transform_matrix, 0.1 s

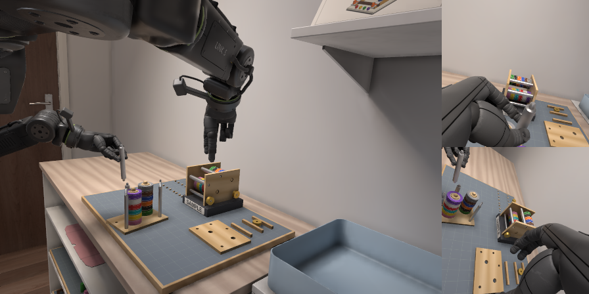R 411 -324 271, 0 0 -100, 62 79 0, 53, tips 13 6 104, 20 72 105, 5 72 105, -8 34 56, -18 32 50. L 347 -33 207, 33 -77 -55, -94 -33 -10, 3, tips 12 -27 104, 13 -49 106, 5 -37 57, -8 -35 50, -18 -34 46. Base. Camera 19 -768 401, 67 71 -20, 73 -68 6
right matrix: -0.788 0.615 -0.003 0.411 0.615 0.788 0.003 -0.324 0.004 0.001 -1.000 0.271; gripper: 0.053; thumb: 0.013 0.006 0.104; index: 0.020 0.072 0.105; middle: 0.005 0.072 0.105; ring: -0.008 0.034 0.056; little: -0.018 0.032 0.050
left matrix: 0.101 -0.940 0.326 0.347 -0.549 -0.326 -0.770 -0.033 0.830 -0.101 -0.548 0.207; gripper: 0.003; thumb: 0.012 -0.027 0.104; index: 0.013 -0.049 0.106; middle: 0.005 -0.037 0.057; ring: -0.008 -0.035 0.050; little: -0.018 -0.034 0.046
base: 0.000 0.000 0.000

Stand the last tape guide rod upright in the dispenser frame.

right matrix: -0.788 0.616 -0.002 0.411 0.616 0.788 0.002 -0.324 0.003 0.000 -1.000 0.271; gripper: 0.054; index: 0.020 0.071 0.105; ring: -0.008 0.034 0.055
left matrix: 0.203 -0.908 0.367 0.329 -0.460 -0.420 -0.782 -0.038 0.864 -0.010 -0.503 0.158; gripper: 0.000; thumb: 0.013 -0.034 0.103; index: 0.014 -0.042 0.104; little: -0.017 -0.034 0.046
